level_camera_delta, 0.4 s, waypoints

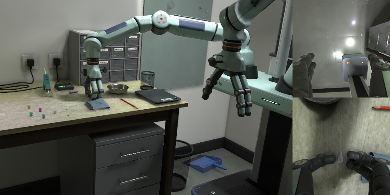R -246 528 1657, 0 100 0, 55 0 -83, 27, tips 0 -26 159, 15 24 160, -15 24 160. L 286 333 1087, 0 100 0, -54 0 84, 152, tips 0 92 177, 15 -91 178, -15 -91 178. Camera 532, 2 29 96, 100 -6 0

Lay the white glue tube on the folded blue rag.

R502501503500500500499t500500500i500500500m500500500 L500500500
